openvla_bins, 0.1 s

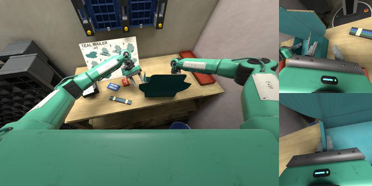R 270 -22 748, 1 93 38, -100 2 -1, 9. L 0 -65 674, 46 83 30, -84 30 45, 55. Base. Head 0 57. Camera 657, 0 -54 -84

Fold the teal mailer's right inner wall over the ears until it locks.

128 128 128 128 128 128 0 132 128 127 128 125 130 128 128 128 128 128 128
